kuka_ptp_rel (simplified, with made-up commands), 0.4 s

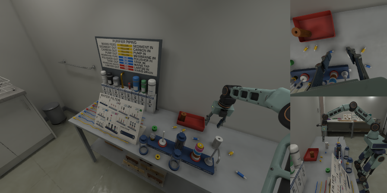R joints 22 51 36 72 -31 60 8, 670 -14 177, 12 2 -99, 14 -99 0, 64. Torso joints 385. Base. Camera 0 175 741, 75 37 -55, 44 -90 0

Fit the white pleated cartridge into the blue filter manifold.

PTP_REL {A1 3.92, A2 0.89, A3 -2.90, A4 0.96, A5 2.12, A6 2.78, A7 0.51}
